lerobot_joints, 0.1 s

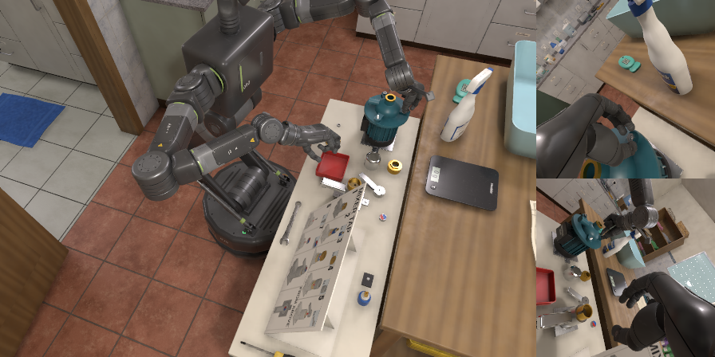R joints 109 70 -98 132 70 -39 11, 435 -156 1064, 46 8 -88, 45 84 31, 35, tips 15 22 124, 23 72 126, 6 72 125, -10 40 66, -21 39 59. L joints 112 24 -120 81 82 -95 128, 562 230 977, 0 0 -100, -25 -97 0, 14, tips 14 -31 125, 24 -59 125, 7 -61 125, -10 -42 59, -22 -41 53. Torso joints 284. Base. Camera 708 -831 1976, -33 46 -82, 85 53 -4
{"right_j1.pos": 109.1, "right_j2.pos": 69.9, "right_j3.pos": -97.9, "right_j4.pos": 132.5, "right_j5.pos": 69.8, "right_j6.pos": -38.6, "right_j7.pos": 10.8, "right_grip.pos": 37, "right_thumb_x.pos": 15.1, "right_thumb_y.pos": 21.7, "right_thumb_z.pos": 124.3, "right_index_x.pos": 23.5, "right_index_y.pos": 72.0, "right_index_z.pos": 125.9, "right_middle_x.pos": 6.0, "right_middle_y.pos": 71.9, "right_middle_z.pos": 125.3, "right_ring_x.pos": -9.8, "right_ring_y.pos": 39.9, "right_ring_z.pos": 66.4, "right_little_x.pos": -20.8, "right_little_y.pos": 39.0, "right_little_z.pos": 59.4, "left_j1.pos": 112.1, "left_j2.pos": 24.0, "left_j3.pos": -119.8, "left_j4.pos": 81.0, "left_j5.pos": 82.0, "left_j6.pos": -95.2, "left_j7.pos": 128.1, "left_grip.pos": 15, "left_thumb_x.pos": 14.1, "left_thumb_y.pos": -30.7, "left_thumb_z.pos": 124.7, "left_index_x.pos": 24.0, "left_index_y.pos": -58.9, "left_index_z.pos": 125.1, "left_middle_x.pos": 6.5, "left_middle_y.pos": -60.6, "left_middle_z.pos": 125.2, "left_ring_x.pos": -9.8, "left_ring_y.pos": -41.8, "left_ring_z.pos": 58.6, "left_little_x.pos": -21.7, "left_little_y.pos": -40.7, "left_little_z.pos": 53.5, "t1.pos": 284.1, "forward.pos": 0.0, "left.pos": 0.0, "turn_left.pos": 0.0}

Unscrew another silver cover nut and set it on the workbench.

{"right_j1.pos": 109.0, "right_j2.pos": 69.8, "right_j3.pos": -98.0, "right_j4.pos": 132.4, "right_j5.pos": 69.7, "right_j6.pos": -38.5, "right_j7.pos": 10.8, "right_grip.pos": 37, "right_thumb_x.pos": 15.3, "right_thumb_y.pos": 21.1, "right_thumb_z.pos": 124.5, "right_index_x.pos": 23.4, "right_index_y.pos": 72.0, "right_index_z.pos": 125.9, "right_middle_x.pos": 6.0, "right_middle_y.pos": 72.0, "right_middle_z.pos": 125.3, "right_ring_x.pos": -10.7, "right_ring_y.pos": 40.0, "right_ring_z.pos": 66.0, "right_little_x.pos": -21.1, "right_little_y.pos": 38.3, "right_little_z.pos": 59.5, "left_j1.pos": 115.4, "left_j2.pos": 34.6, "left_j3.pos": -120.6, "left_j4.pos": 95.9, "left_j5.pos": 70.1, "left_j6.pos": -78.1, "left_j7.pos": 104.9, "left_grip.pos": 21, "left_thumb_x.pos": 15.1, "left_thumb_y.pos": -28.7, "left_thumb_z.pos": 124.8, "left_index_x.pos": 24.0, "left_index_y.pos": -63.1, "left_index_z.pos": 125.3, "left_middle_x.pos": 6.5, "left_middle_y.pos": -64.0, "left_middle_z.pos": 125.4, "left_ring_x.pos": -9.8, "left_ring_y.pos": -41.8, "left_ring_z.pos": 62.6, "left_little_x.pos": -21.7, "left_little_y.pos": -39.7, "left_little_z.pos": 57.5, "t1.pos": 284.5, "forward.pos": 0.0, "left.pos": 0.0, "turn_left.pos": 0.0}
